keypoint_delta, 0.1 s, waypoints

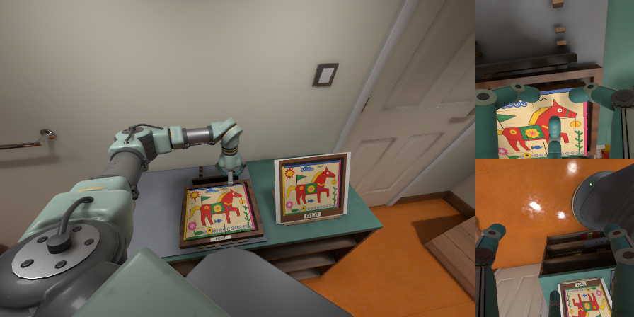R 452 319 -77, 0 100 0, -85 0 52, 142, tips 0 -82 147, 71 41 147, -71 41 147. L -31 569 497, 0 100 0, 86 0 52, 43, tips 0 29 133, 26 -15 133, -26 -15 133. Base. Camera 1417, 0 68 74, 100 0 0

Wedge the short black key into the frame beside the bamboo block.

R500500500501500501501501501 L453500522462500524540500475t500501501i497501500m503502499 B500500500
